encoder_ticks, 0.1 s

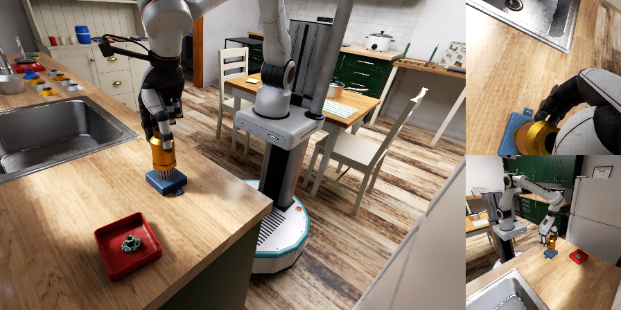R joints -9 27 81 -43 94 90, 666 61 131, 11 35 -93, -25 -90 -36, 55, tips 20 28 177, 34 103 178, 8 105 178, -15 61 79, -31 60 72. Torso joints 534. Base. Camera 946 528 449, -65 -53 -55, -67 74 7
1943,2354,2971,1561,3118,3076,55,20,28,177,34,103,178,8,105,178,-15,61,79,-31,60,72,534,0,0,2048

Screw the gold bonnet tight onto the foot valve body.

1948,2391,2914,1576,3234,3322,39,24,64,167,32,88,174,8,88,173,-15,62,79,-31,60,72,534,0,0,2048
